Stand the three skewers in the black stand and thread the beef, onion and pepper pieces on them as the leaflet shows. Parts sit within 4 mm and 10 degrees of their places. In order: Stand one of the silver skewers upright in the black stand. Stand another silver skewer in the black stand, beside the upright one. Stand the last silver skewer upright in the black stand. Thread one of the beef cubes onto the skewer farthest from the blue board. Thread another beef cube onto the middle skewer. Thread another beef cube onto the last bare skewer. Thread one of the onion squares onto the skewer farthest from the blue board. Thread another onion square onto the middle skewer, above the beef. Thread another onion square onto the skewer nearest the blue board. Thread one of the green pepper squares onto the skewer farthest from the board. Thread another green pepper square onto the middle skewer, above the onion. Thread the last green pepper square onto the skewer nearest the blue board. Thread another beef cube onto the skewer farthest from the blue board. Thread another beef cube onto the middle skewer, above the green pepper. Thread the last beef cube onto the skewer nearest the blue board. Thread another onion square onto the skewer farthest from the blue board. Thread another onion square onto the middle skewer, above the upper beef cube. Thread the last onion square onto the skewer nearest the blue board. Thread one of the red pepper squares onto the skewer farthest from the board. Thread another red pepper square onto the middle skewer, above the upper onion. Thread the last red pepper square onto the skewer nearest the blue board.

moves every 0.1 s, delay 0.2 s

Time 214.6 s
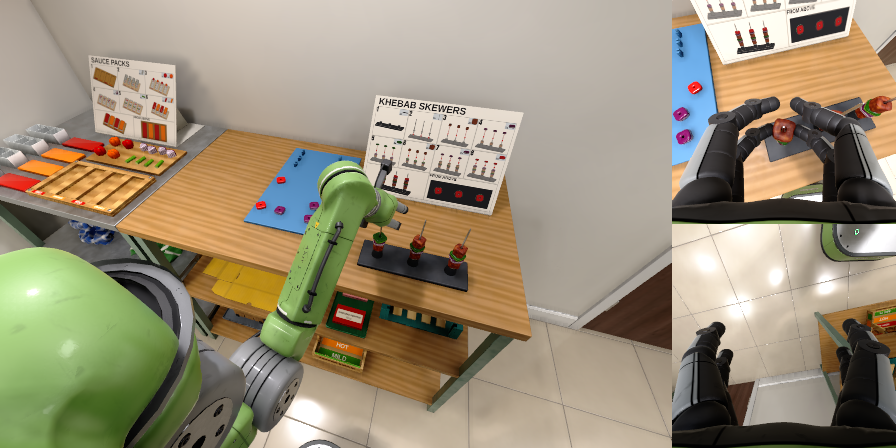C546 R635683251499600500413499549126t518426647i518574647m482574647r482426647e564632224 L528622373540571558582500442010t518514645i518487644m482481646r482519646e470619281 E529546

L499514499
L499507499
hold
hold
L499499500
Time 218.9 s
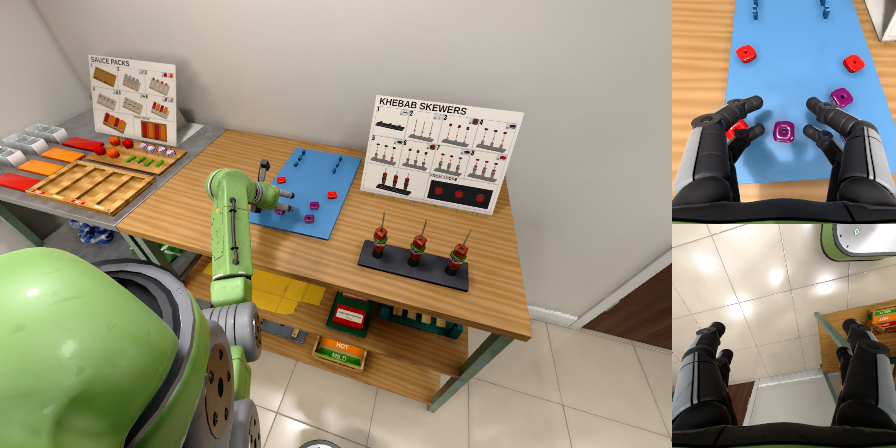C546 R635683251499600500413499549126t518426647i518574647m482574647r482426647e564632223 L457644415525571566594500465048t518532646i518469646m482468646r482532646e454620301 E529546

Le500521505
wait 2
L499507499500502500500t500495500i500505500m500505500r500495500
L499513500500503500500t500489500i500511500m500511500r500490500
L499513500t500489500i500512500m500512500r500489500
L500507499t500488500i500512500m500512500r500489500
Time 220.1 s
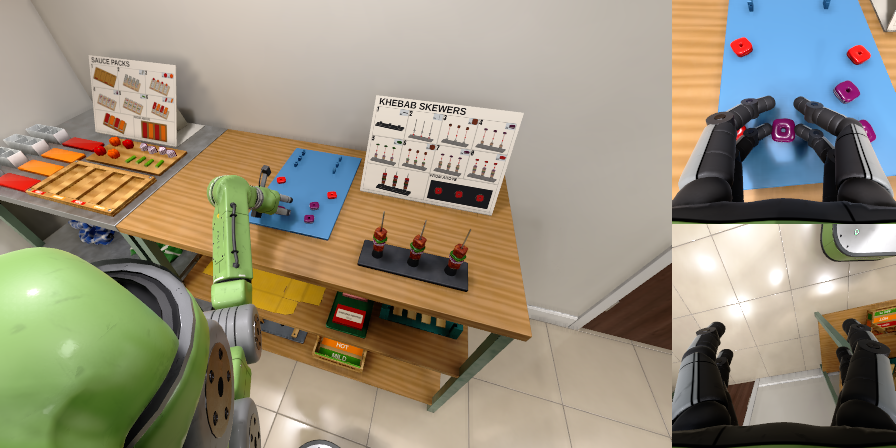C546 R635683251499600500413499549126t518426647i518574647m482574647r482426647e564632224 L456649416527571566593500462018t518517646i518483646m482478647r482521647e454621301 E529546

L500501499t500496499m500511497r500490498
L501498499m500511497r500491498
L501493499t500499500
L504483499
L509474499
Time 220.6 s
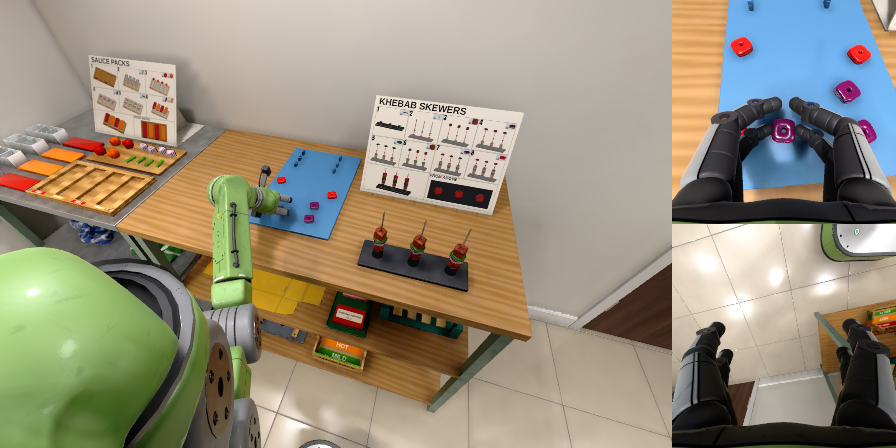C546 R635683251499600500413499549126t518426647i518574647m482574647r482426647e564632223 L457649415527571565593500462006t518512645i518490644m482480647r482521647e454621301 E529546

L523467496501501500500
L536463492
L546463486500501500500
L549466482499501500500
L550470479499502500500
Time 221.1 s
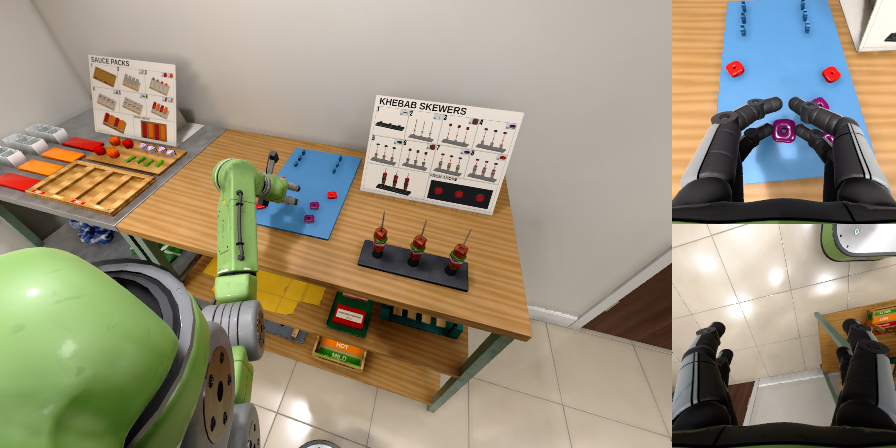C546 R635683251499600500413499549126t518426647i518574647m482574647r482426647e564632223 L468634413527570566592500462006t518512645i518490644m482480647r482521647e459616300 E529546

L551473477
L551476475500502500500
L551477473
L551480471
L551482470500502499500
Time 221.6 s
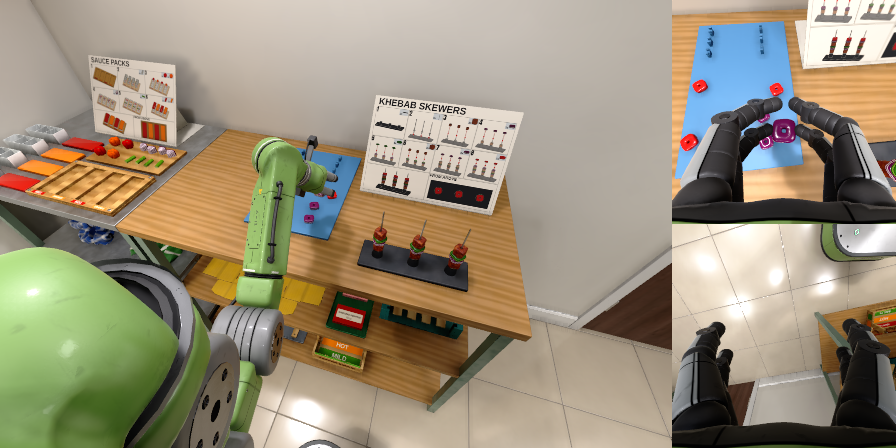C546 R635683251499600500413499549126t518426647i518574647m482574647r482426647e564632223 L495619402528571565591501459006t518512645i518490644m482480647r482521647e467613294 E529546

L551483470
L551484469499502500500
L551486468499502500500
L551487466
L550489465500502499500
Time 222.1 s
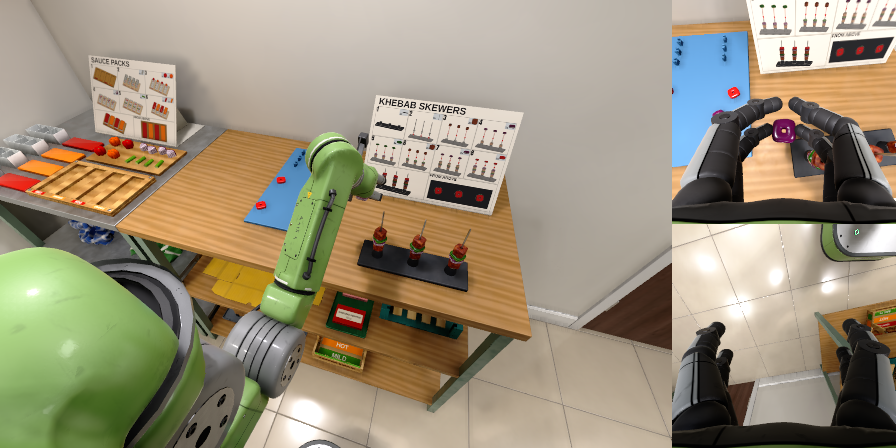C546 R635683251499600500413499549126t518426647i518574647m482574647r482426647e564632223 L522610386530571564591501458006t518512645i518490644m482480647r482521647e475609289 E529546

L549490465
L549493464
L548495463500502500500
L548497462
L545499463
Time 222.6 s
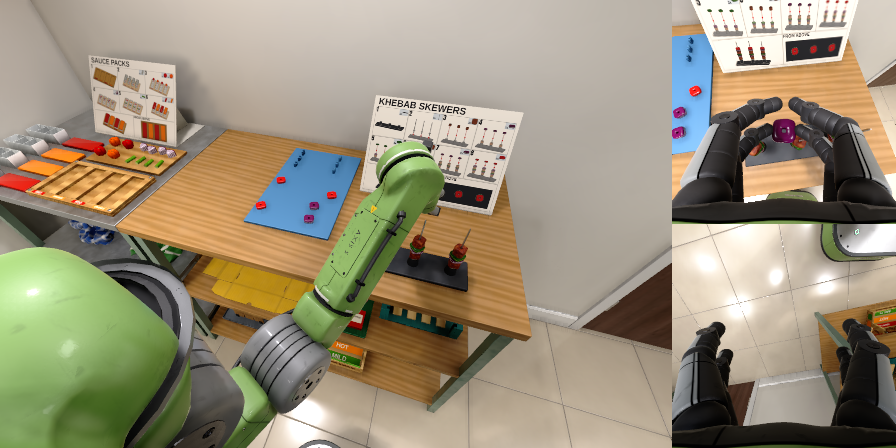C546 R635683251499600500413499549126t518426647i518574647m482574647r482426647e564632224 L549605367531570564590500456006t518512645i518490644m482480647r482521647e484606285 E529546

L537500468
L527502475
L514501486
hold
hold
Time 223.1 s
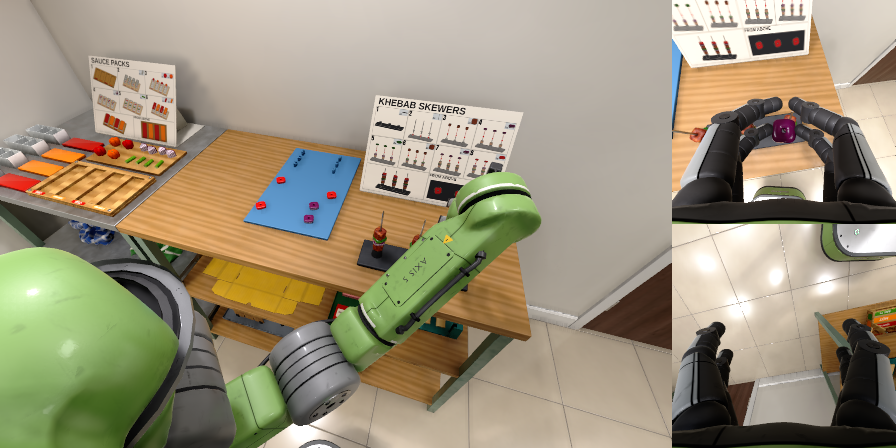C546 R634684251499600500413499549126t518426647i518574647m482574647r482426647e564632224 L569606351532570564589501455006t518512645i518490644m482480647r482521647e492604281 E529546

L498500500
hold
hold
hold
hold
hold
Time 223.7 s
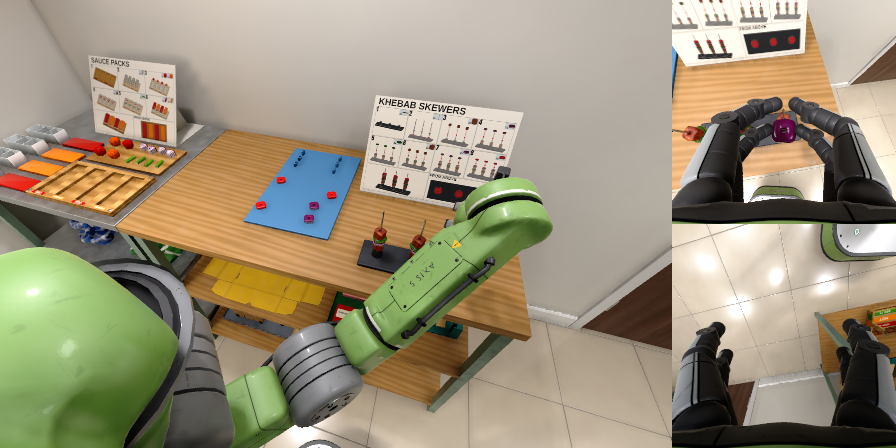C546 R635683251499600500413499549126t518426647i518574647m482574647r482426647e564632224 L569606351532570563589500455006t518512645i518490644m482480647r482521647e492604281 E529546

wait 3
L502499508
L506499516
L508500518
L506501515
L503503509500499499500
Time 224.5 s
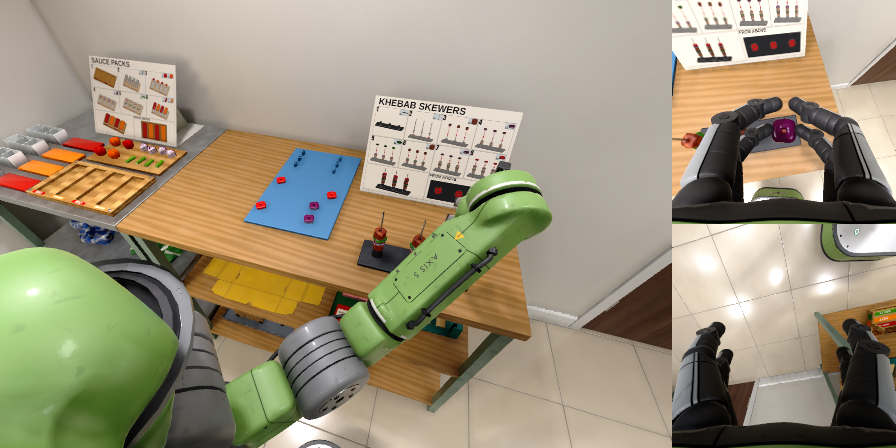C546 R635683251499600500413499549126t518426647i518574647m482574647r482426647e564632224 L572606356532571563589501455006t518512645i518490644m482480647r482521647e495602284 E529546

L500504504
L499505501500500500500
L499506499
L499507499
L499508500
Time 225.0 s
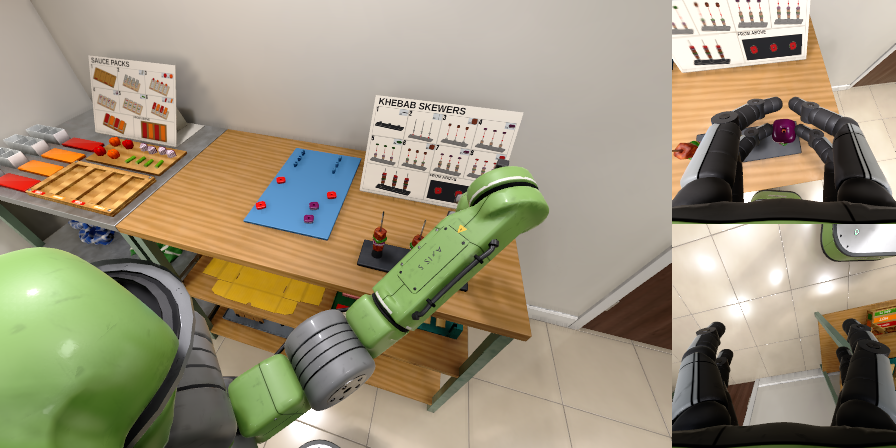C546 R635683251499600500413499549126t518426647i518574647m482574647r482426647e564632224 L573608359531571563589500455006t518512645i518490644m482480647r482521647e496603285 E529546

L498515500
L498523499
L498526499
L499524499
L499519500
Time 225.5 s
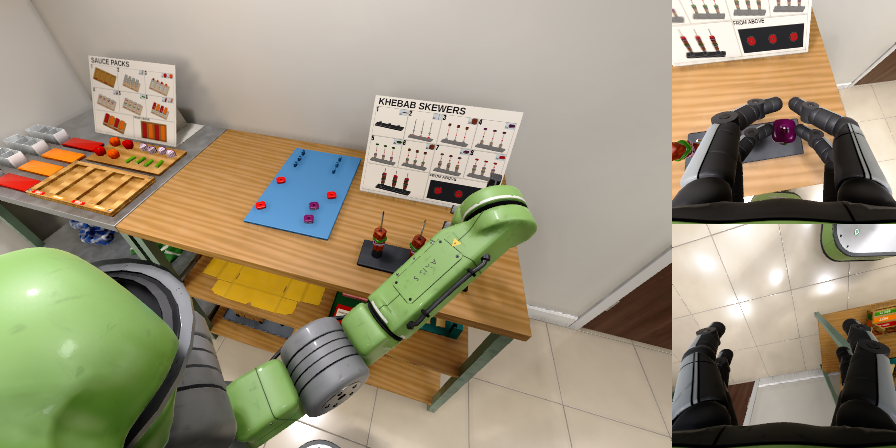C546 R635683251499600500413499549126t518426647i518574647m482574647r482426647e564632223 L573618359531571563589500455006t518512645i518490644m482480647r482521647e493607284 E529546

L499513500
L499507500
L498504499
hold
hold
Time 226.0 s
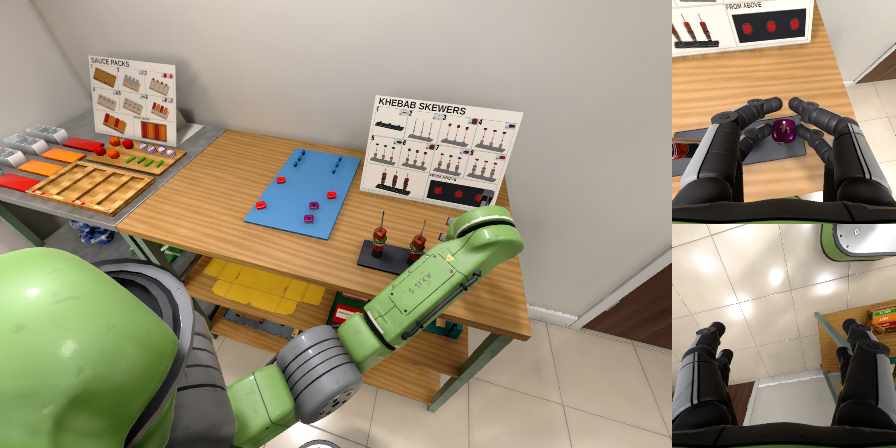C546 R635683251499600500413499549126t518426647i518574647m482574647r482426647e564632223 L573625359531571563589500455006t518512645i518490644m482480647r482521647e492610283 E529546

L499499500
hold
Le504512502
hold
hold
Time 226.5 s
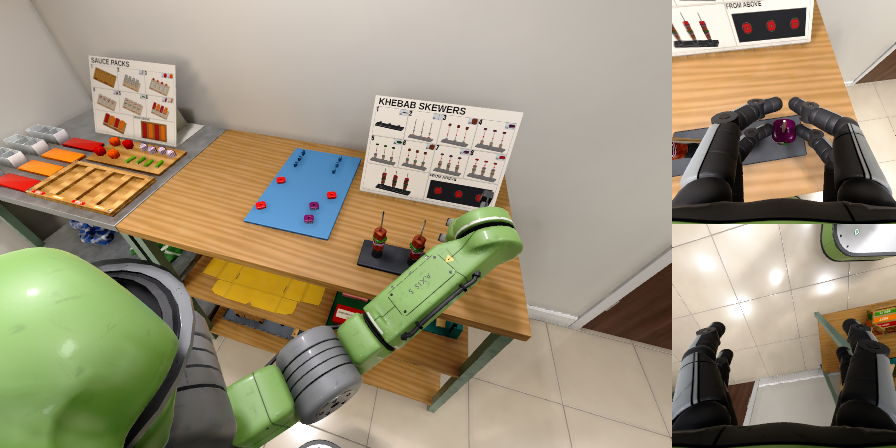C546 R635683251499600500413499549126t518426647i518574647m482574647r482426647e564632224 L573625359531571563589500455006t518512645i518490644m482480647r482521647e492611283 E529546

hold
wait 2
Lt500503500i500497501m500507498r500493498e501506501
Lt500511501i500488502m500498499r500501499
L499497500t500518502i500480503m500490500r500509500
L499487499t500516501i500481502m500489500r500511500
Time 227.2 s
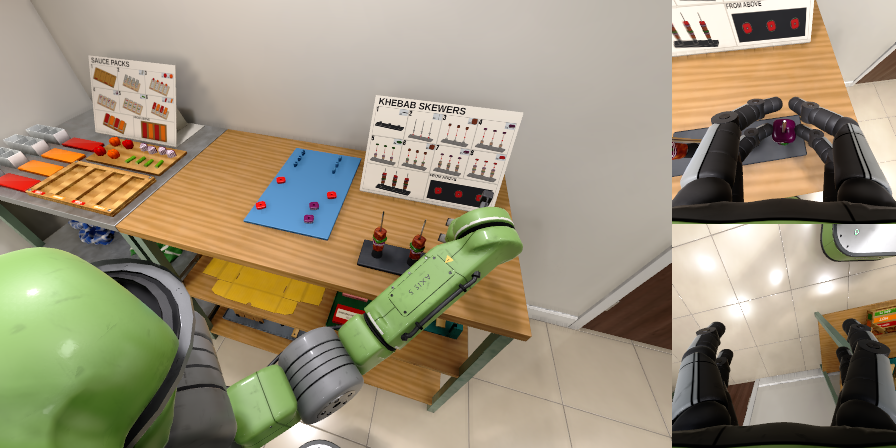C546 R635683251499600500413499549126t518426647i518574647m482574647r482426647e564632224 L573625359531571563589500455008t518514645i518489644m482480647r482521647e493612284 E529546

L497476497t500510501i500487501m500490500r500510500
L491467487m500495500r500505500
L483463479
L469466492500497500500
L456474512500495500500
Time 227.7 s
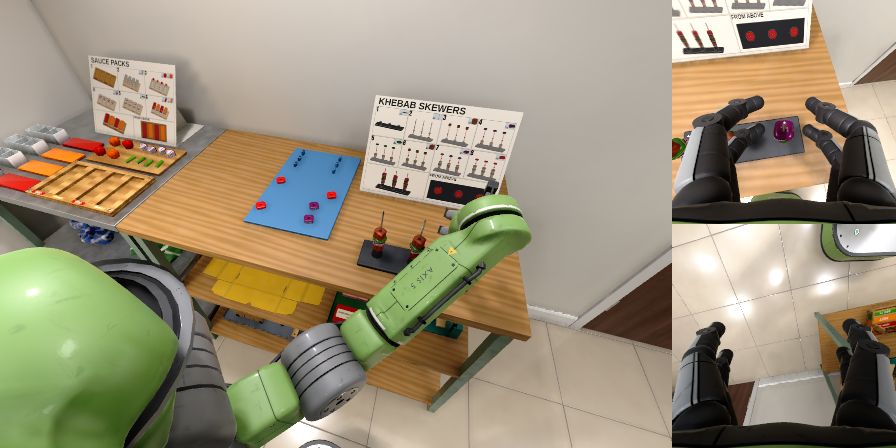C546 R634684251499600500413499549126t518426647i518574647m482574647r482426647e564632223 L571614355532571563589500455047t518532647i518469646m482468646r482532647e492608282 E529546

L450484528500494500500
L450493534499493500500
L451500536499493500500
L451503536500493501500
L452506535501492501500
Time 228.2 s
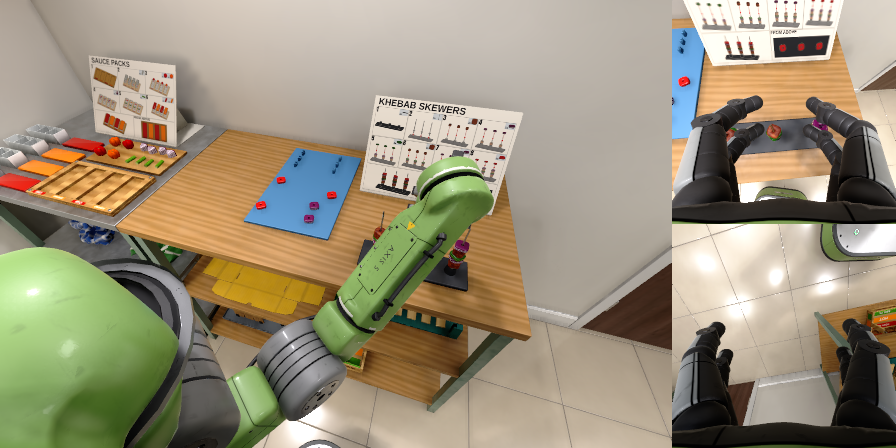C546 R635683251499600500413499549126t518426647i518574647m482574647r482426647e564632224 L549605365526571565593499463048t518532647i518468646m482468646r482532647e484607285 E529546

L452509535501492500500
L452513535500492500500
L453516535500491500500
L454518534501491500500
L453520532501492500500
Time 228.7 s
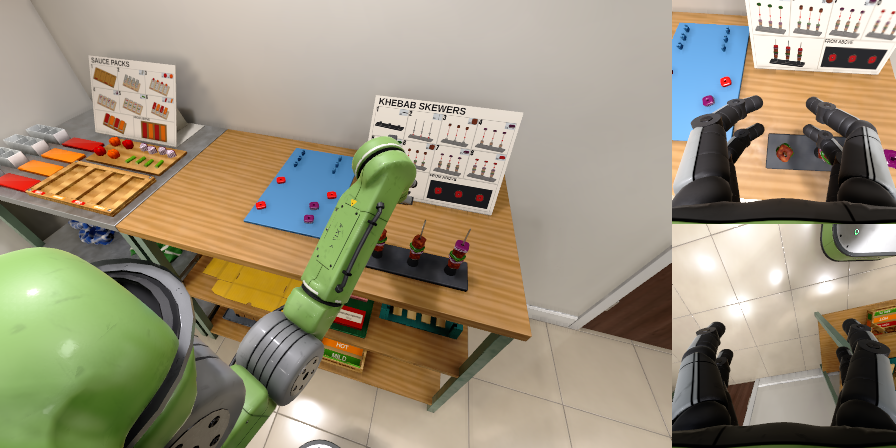C546 R635683251499600500413499549126t518426647i518574647m482574647r482426647e564632224 L523610385517571568597500476048t518532647i518468646m482468646r482532647e477609290 E529546

L453523530501492501500
L454527527501492501500
L455530524501493500500
L456534521500493500500
L459539515500494500500
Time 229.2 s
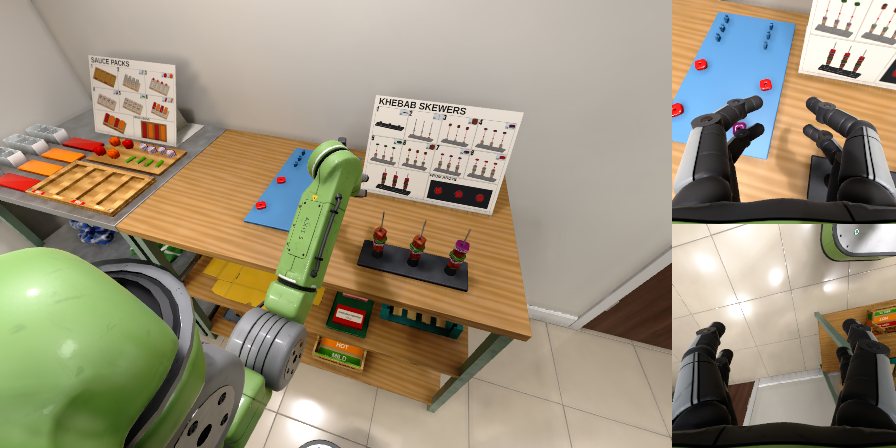C546 R635683251499600500413499549126t518426647i518574647m482574647r482426647e564632223 L499622401507571570600500490048t518532647i518468646m482468646r482532647e470614293 E529546

L463541508501495500500
L471537500501496500500
L480529496
L490516496
hold
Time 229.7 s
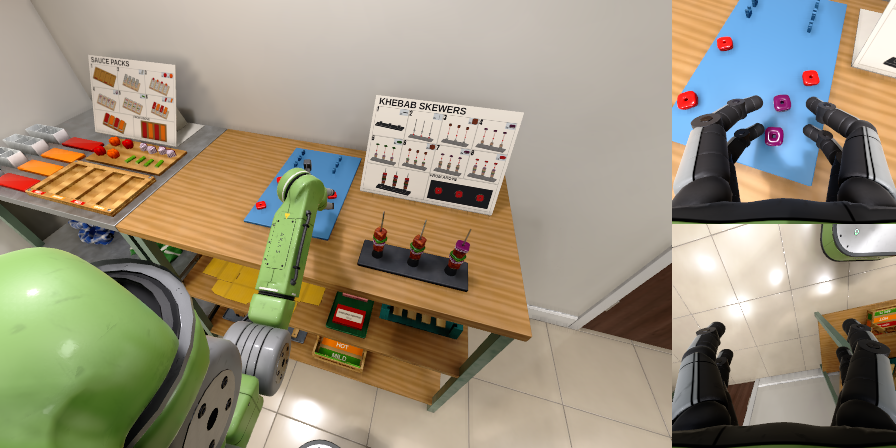C546 R635683251499600500413499549126t518426647i518574647m482574647r482426647e564632223 L481642407501571570600499499048t518532647i518468646m482468646r482532647e466621290 E529546

hold
hold
hold
L499506499t500497500i500502500m500502500r500497500
L499513499t500491500i500508500m500508500r500492500
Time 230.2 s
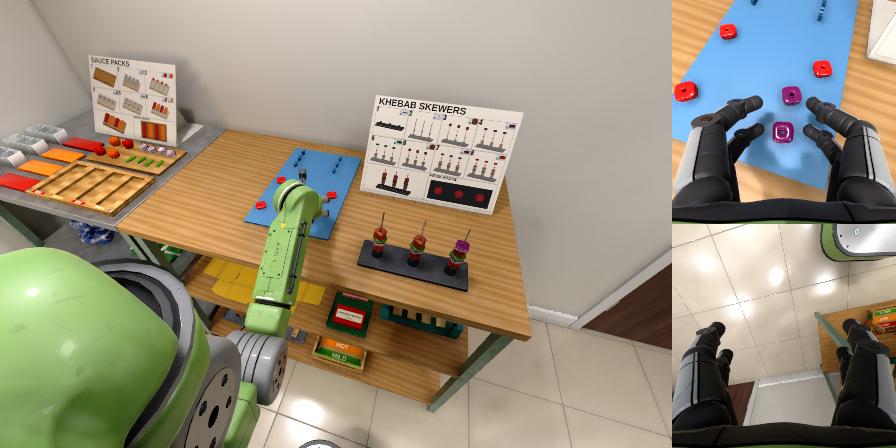C546 R635683251499600500413499549126t518426647i518574647m482574647r482426647e564632223 L479645406501571571600500499048t518532647i518468646m482468646r482532647e465622289 E529546

L499513499t500488500i500512500m500512500r500488500
L499508499t500488500i500512500m500512500r500488500
L499504499t500494500i500512500m500512500r500488500
Lt500494500i500505500m500501500r500499500
Li500505500m500499500
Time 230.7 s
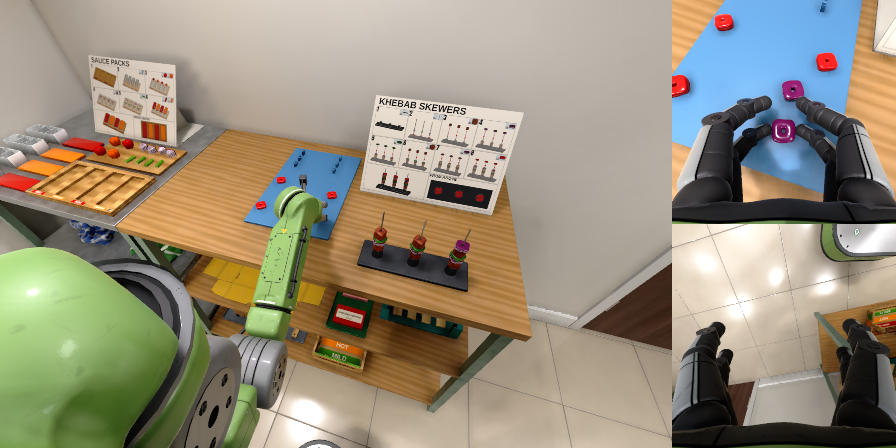C546 R635683251499600500413499549126t518426647i518574647m482574647r482426647e564632224 L479649406501570571600500499021t518518647i518481647m482478647r482522647e465624288 E529546

Lt500497499i500503499m500506498r500494498
Lt500496498i500506497m500510497r500489497
L500502499i500505497
L500499499t500496499i500505498m500512497r500488497
L500494499r500489497
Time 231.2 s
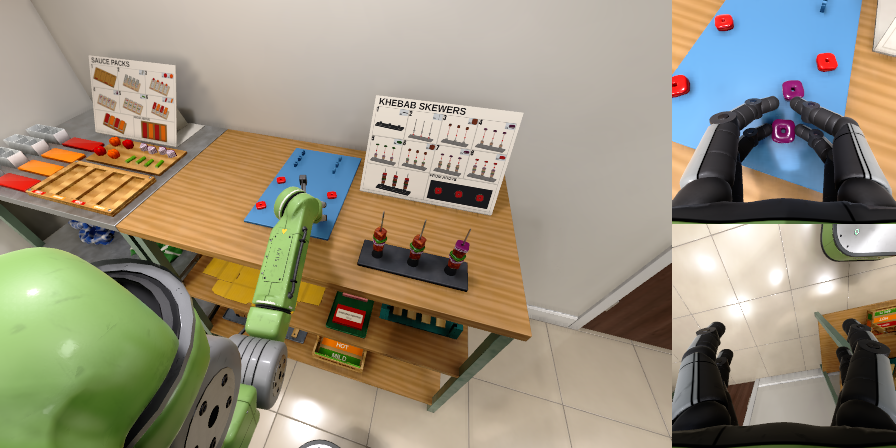C546 R635683251499600500413499549126t518426647i518574647m482574647r482426647e564632224 L479649406501570571600500499008t518512645i518489644m482479647r482520647e465624288 E529546

L503485500
L509476501500501500500m500511497
L522470498500504500500
L535465495500506500500
L543463489500507500500
